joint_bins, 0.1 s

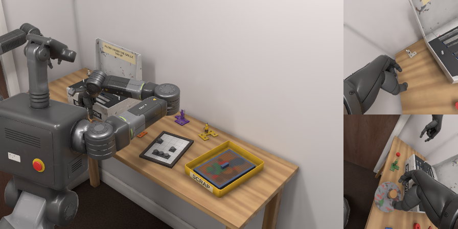R joints 101 20 -88 114 -111 63 -138, 413 87 82, 0 0 -100, 53 85 0, 59, tips 15 9 124, 24 84 125, 6 84 125, -10 40 66, -22 39 60. L joints 120 60 -105 77 93 -59 11, 625 404 154, 0 0 -100, -99 12 0, 23, tips 15 -21 124, 15 -73 125, 6 -43 74, -10 -40 66, -22 -39 60. Torso joints 186. Base. Camera -887 -891 1087, 77 34 -54, 41 -91 1

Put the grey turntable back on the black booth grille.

126 128 127 128 126 127 128 150 128 130 128 128 126 128 128 126 128 128 128 128 128 128 128 128 128 128 128 128 128 128 60 128 128 128 128 128 128 128 128 128 128 128 128 128 128 128 128 128 128 128
